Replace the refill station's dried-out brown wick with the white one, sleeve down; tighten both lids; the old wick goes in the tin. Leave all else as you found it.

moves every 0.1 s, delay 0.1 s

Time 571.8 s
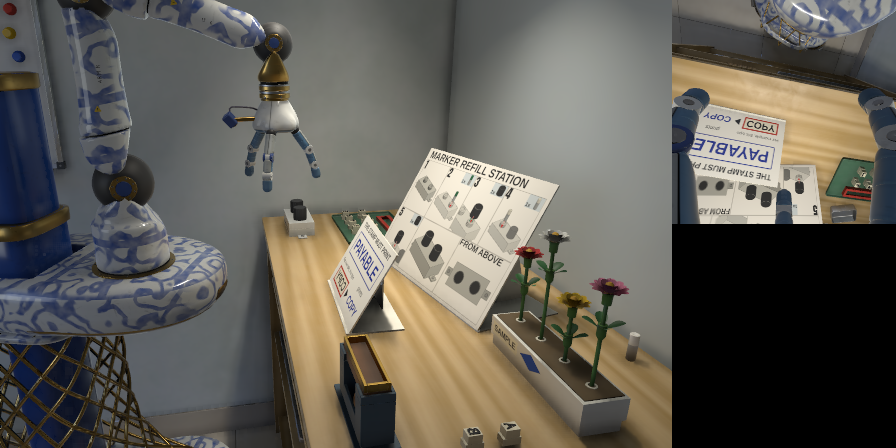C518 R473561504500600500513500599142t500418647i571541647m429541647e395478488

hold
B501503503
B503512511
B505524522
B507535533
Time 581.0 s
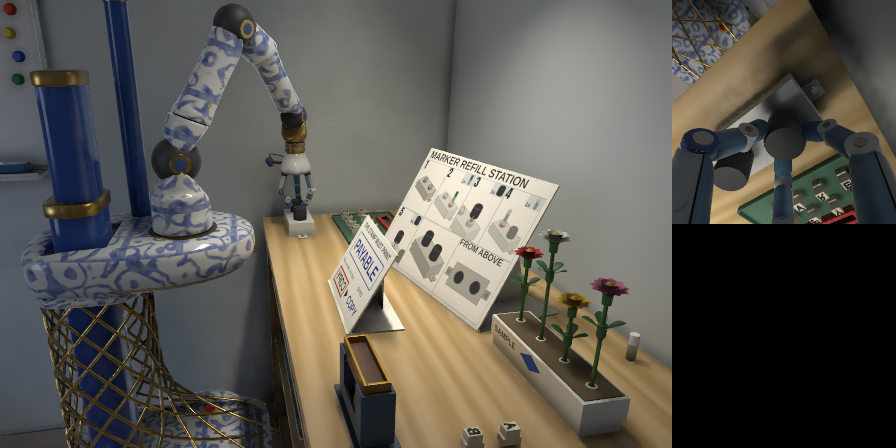C518 R472608618500600500577499564031t500476646i520516647m481510646e444488566

R496500500499445500500
R496500499499445500500m524495488
R496500499499445501500
R496500498499445501500
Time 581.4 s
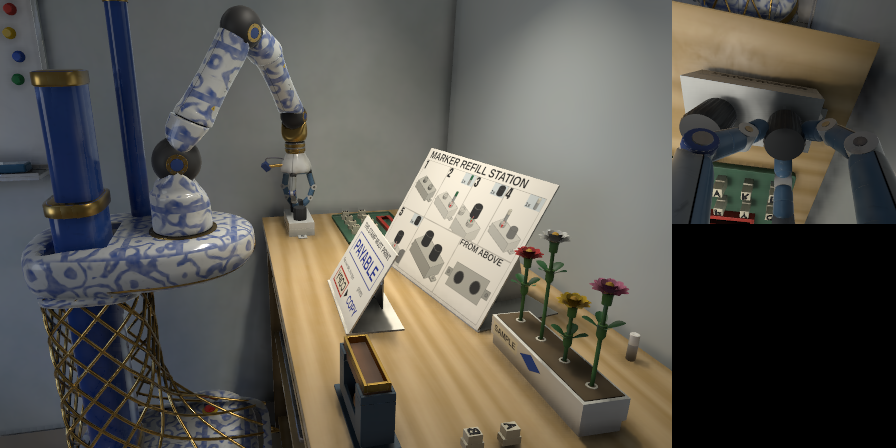C518 R472607619501600501494499600031t500475646i520515647m481510646e450490561

R496500498499446500500
R496500497499445500500
R497500497498445500500
R497500496498446500500i481477486m524496488e517510487
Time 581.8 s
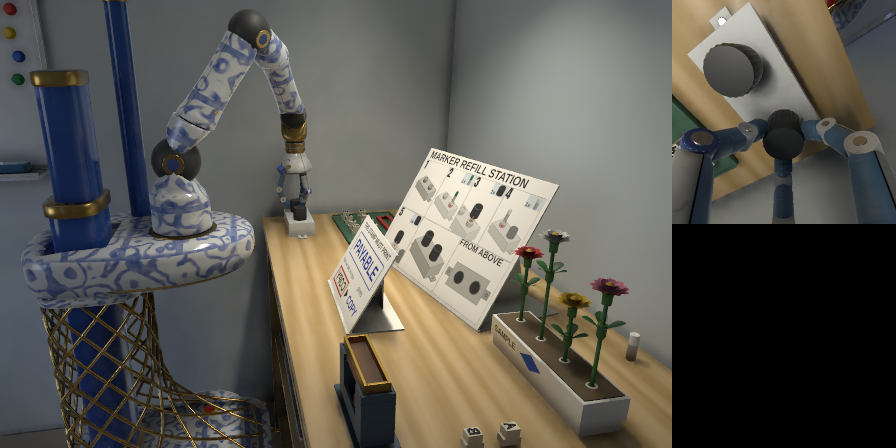C518 R472607619500600501422500563031t500475646i520514647m481510646e455492557

R498500496499446500500
R499501496499445501500
R499501496499445500500
R500500496499446500500m522497489
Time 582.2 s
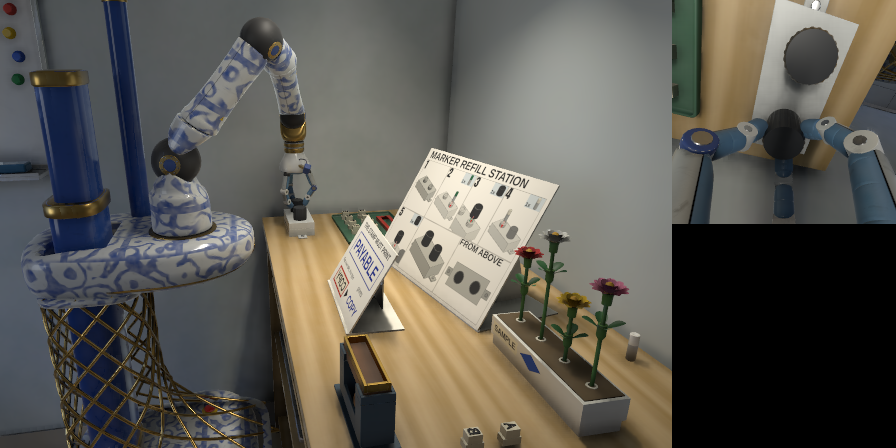C518 R471607619500600500401500485031t500474646i521513647m483510646e463497552

R500500496499446500500
R501501497499447500500
R502501497499454500500i479478486m520496491
R502501498500463500500
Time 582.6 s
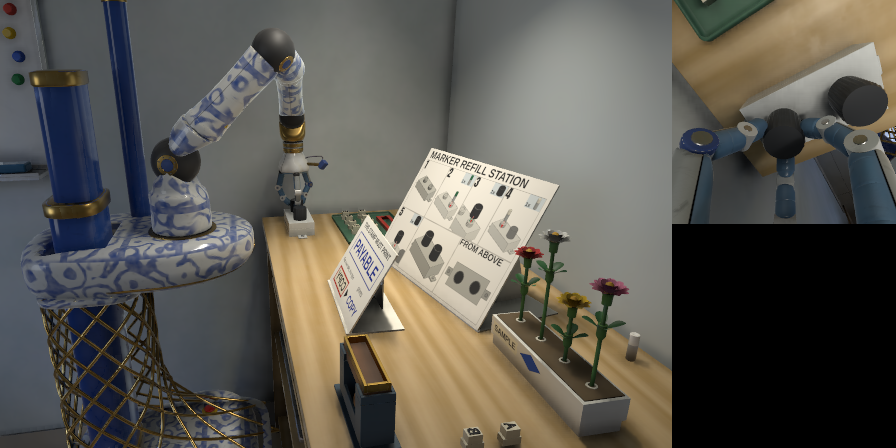C518 R471607618500600500442500418031t500474646i522513647m484512645e470503547

R502501499500474501500
R502501499500483500500
R503501499500492500500i478479485m518494491
Re504505498
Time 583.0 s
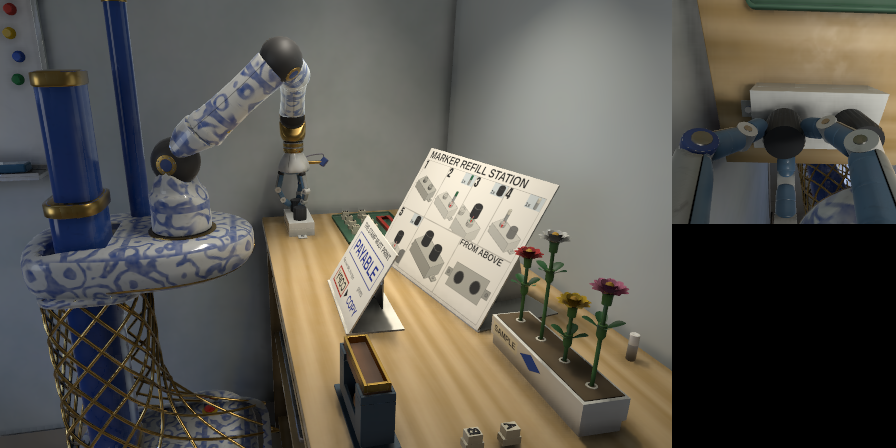C518 R471607618500600501475501403031t500474646i522513647m484511645e472506545

hold
R502501500
R500500500500500500500
hold
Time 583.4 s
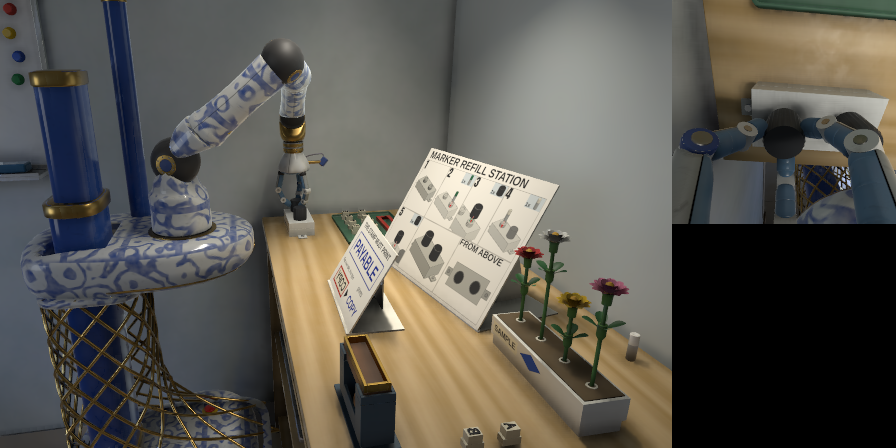C518 R471607618500600501475501403031t500474646i522513647m484511645e473507545

Ri477479485m517494492
hold
R500500500500500500500
hold
Rt500517493m515493492
hold
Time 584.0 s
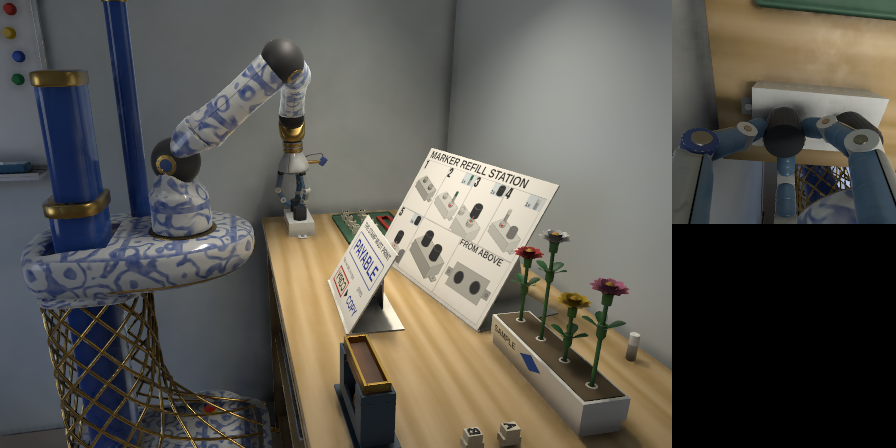C518 R470607618500600501476501403031t500474646i523513647m485511645e473507545

Rt500516493i476482486m514493493
R501500500500501500500t500508497i489490495m507497497
R502501501500503500500t500499500i500500501m500501500
R503501501499504500500i501500500m500501500
R502501500499503500500t500498500i501500500m499501500
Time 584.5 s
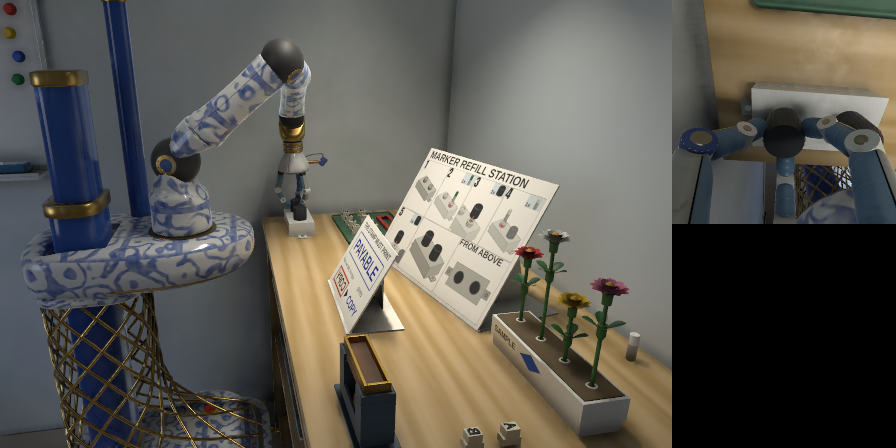C518 R471607618500600500473501404034t500473646i523514648m483512646e473506545

R501501500500504500500t500498500i502500499
R501501500500507500500t500497500i503501499m499501499
R500500500500516500500t500497500i504501500m498501499
R500500500501526500500t500499500i503501500
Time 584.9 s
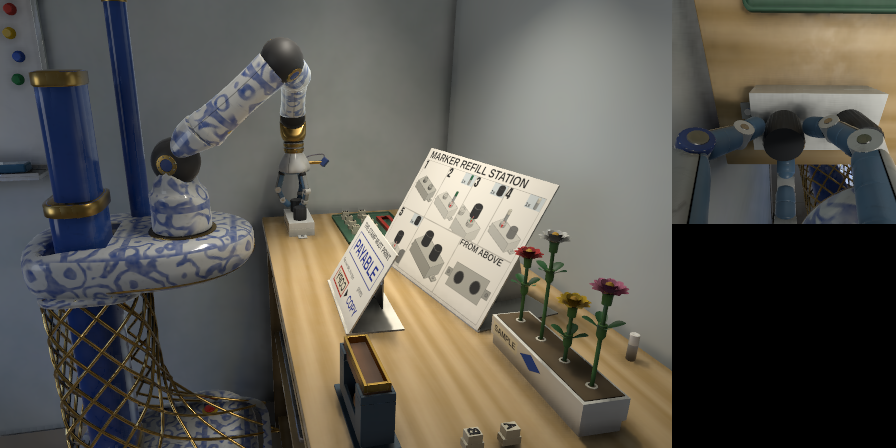C518 R471607618500600500464500407039t500470646i525515647m481514646e472505546

R500500500501537500500t500501500
R500500500500547500500t500501500
R500499500500552500500m496502501
R500499500500554500500
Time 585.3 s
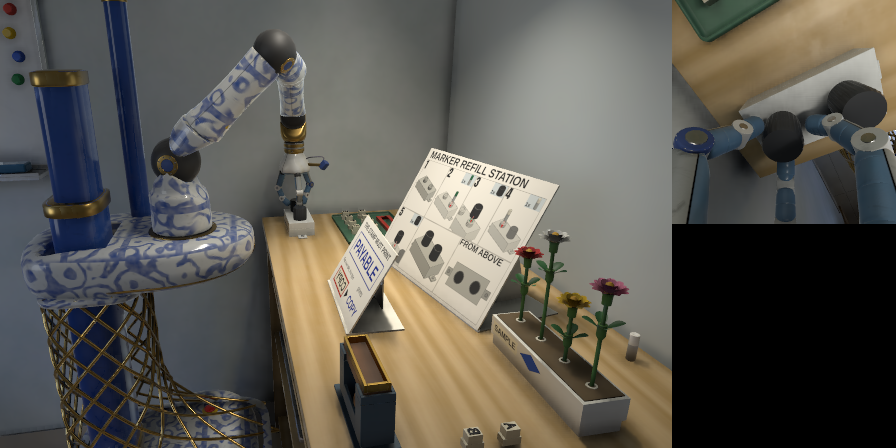C518 R471607618500600500417500444041t500470646i527515647m479514646e466499550

R500499499500554500500i499500500m496501501
R500499500501553499500t500499500m497500500
R500499500501553499500
R500500500500553500500m498500500
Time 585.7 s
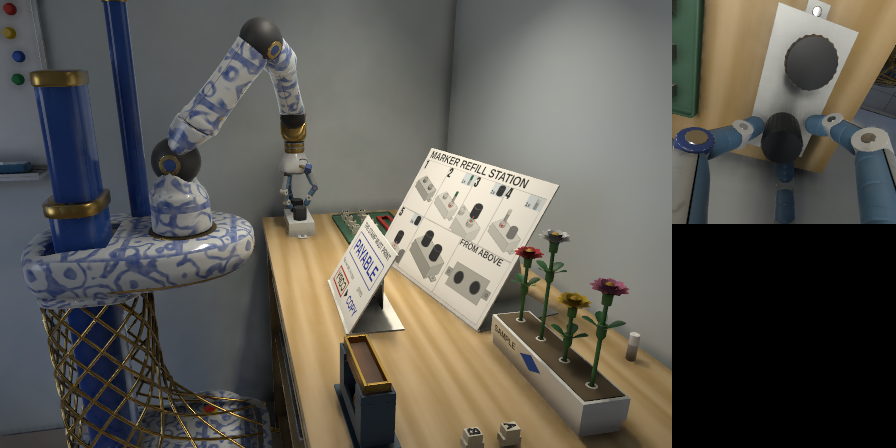C518 R471607618501600500402500522044t500470646i527515647m475515646e457493555

R500500500500553500500
R500499500501553500500
R500499500501554500500
R500500500500553500500
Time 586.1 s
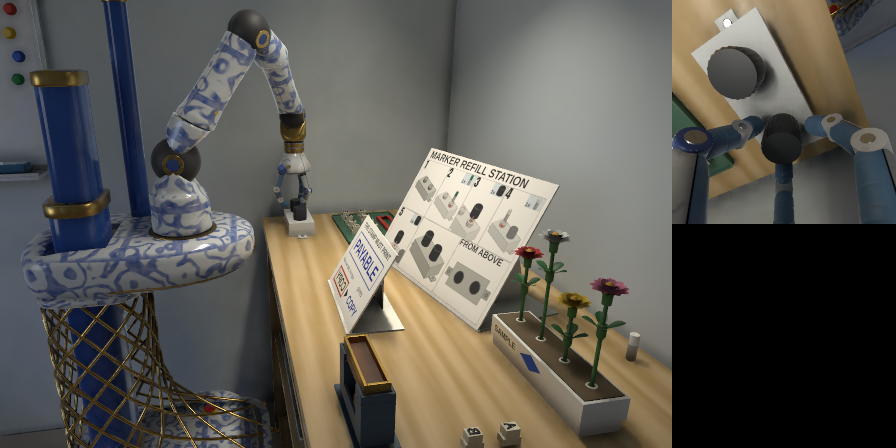C518 R471607618500600500449500586045t500469646i527515647m474515646e451490560

R500500500500553500500
R500499500501554500500
R500499500501554500500
R500499500500553500500
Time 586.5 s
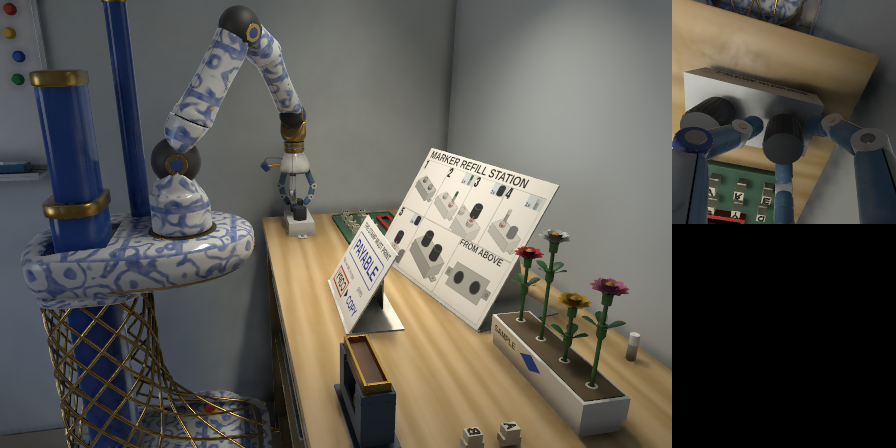C518 R471607618500600500528500596045t500469646i527515647m474515646e445488564

R500500500500553500500
R500500500501553500500e493498505
R500500500501553500500
R500499499500554500500
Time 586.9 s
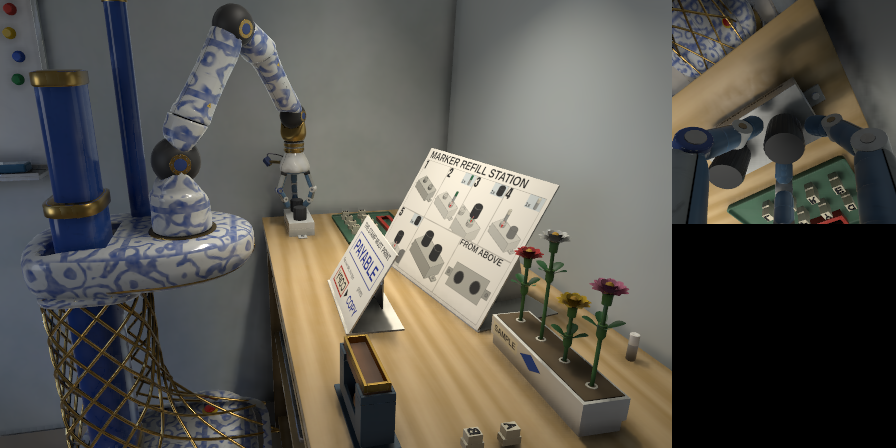C518 R471607618500600500589500546045t500469646i527515647m474515646e442487567

R499499500500553500500
R499500500501554500500
R500500500501554500500
R500499500500553500500
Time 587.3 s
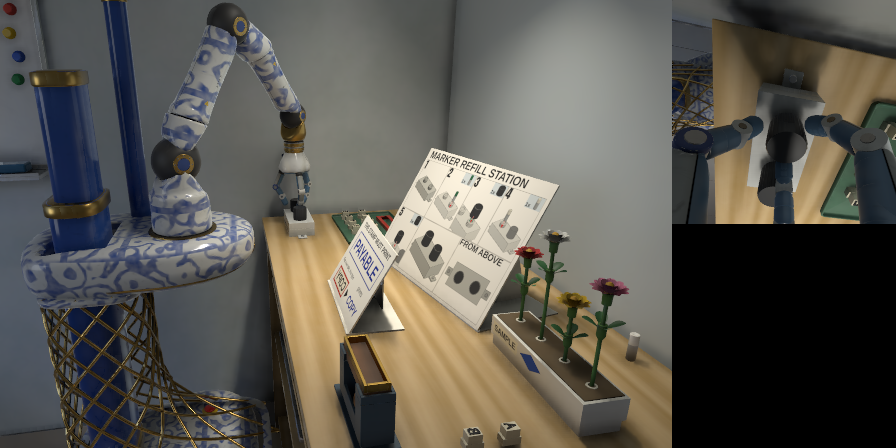C518 R471607618500600500597500477045t500469646i527515647m474515646e439487570

R500499500500553500500
R500500500500554500500
R500500500500553500500
R500500500500553500500
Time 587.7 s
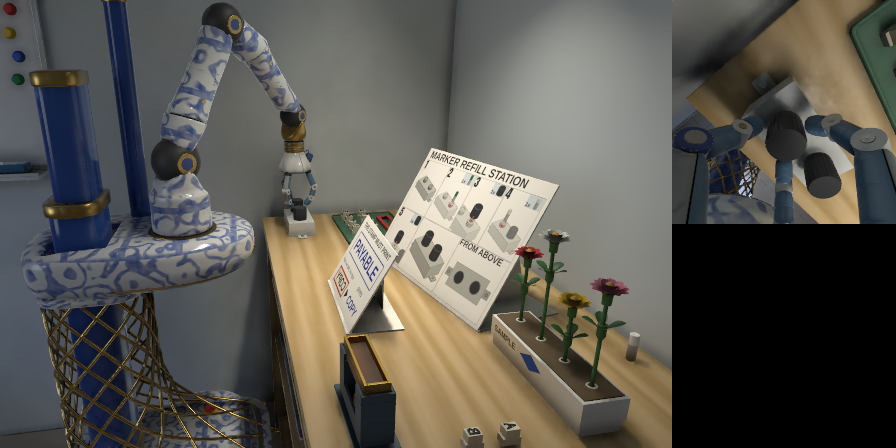C518 R471607618500600500540500409045t500469646i527515647m474515646e435486573

R500500500500548500500
R500500500500539500500
R500500500500528500500
R500500500500518500500
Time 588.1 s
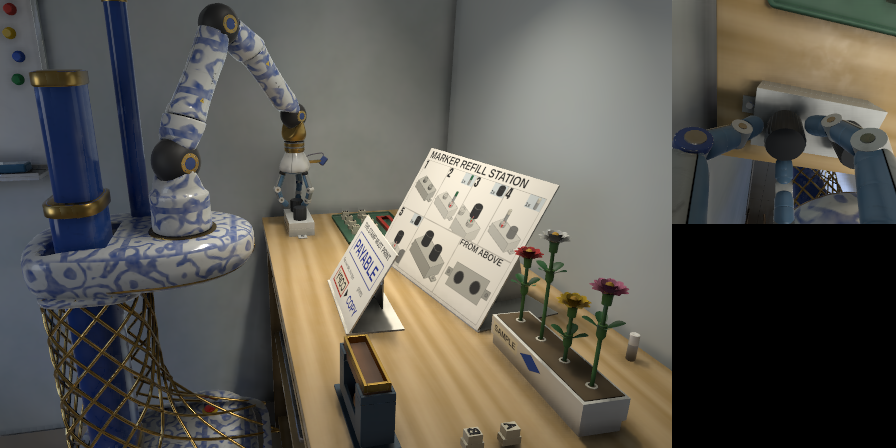C518 R471607618500600500476500403045t500469646i527515647m474515646e432486576

R500500500500510500500
hold
hold
R500499499
